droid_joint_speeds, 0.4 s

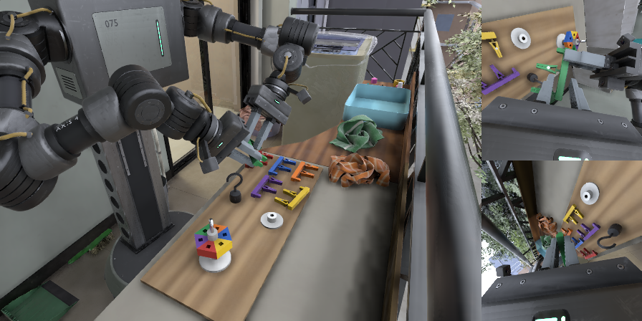R joints 63 30 -54 107 -66 -19 8, 570 -45 187, 34 66 -67, -51 -47 -72, 12. L joints 74 24 -65 97 -68 4 -42, 536 -3 202, 0 -70 -71, -35 -67 66, 30. Torso joints 718. Camera 899 -481 525, -54 65 -53, 78 63 -3

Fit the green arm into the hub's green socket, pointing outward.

[0.00, 0.00, 0.00, 0.00, 0.00, 0.00, 0.00, 1.00, 0.03, 0.05, 0.03, 0.04, -0.04, 0.05, 0.02, 0.73, 0.000]
